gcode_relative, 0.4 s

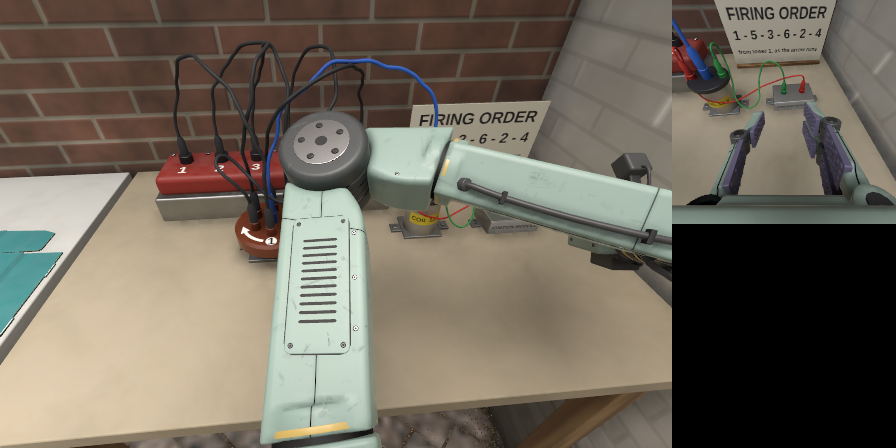R 649 -307 994, 84 1 -54, 3 -100 1, 50. Base. Camera 241 5 1309, 76 4 -64, 6 -100 0

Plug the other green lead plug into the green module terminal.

M2
